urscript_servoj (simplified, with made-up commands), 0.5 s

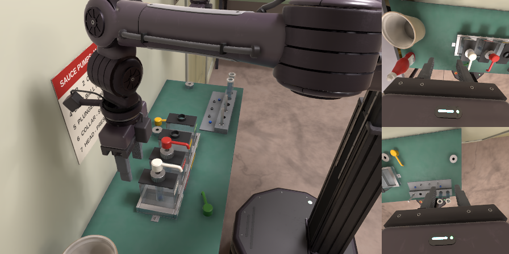R joints 125 46 -129 104 -73 20 -37, 486 -260 991, 0 0 -100, -2 -100 0, 42. L joints 125 62 -129 92 -82 15 -64, 484 406 993, 0 0 -100, 0 -100 0, 51. Torso joints 728. Base. Camera 276 792 1434, 17 -76 -63, -98 -22 0
right: servoj([2.1851, 0.8107, -2.2486, 1.8088, -1.2656, 0.3452, -0.6434])
right: rq_move(157)
left: servoj([2.1896, 1.0859, -2.2537, 1.6093, -1.4350, 0.2692, -1.1208])
left: rq_move(136)
set_torso([0.728])
set_base([0.000, 0.000, 0.0000])

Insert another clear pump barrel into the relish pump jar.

right: servoj([2.1927, 0.8584, -2.2718, 1.9059, -1.2443, 0.2998, -0.7960])
set_base([0.000, 0.000, -0.0003])
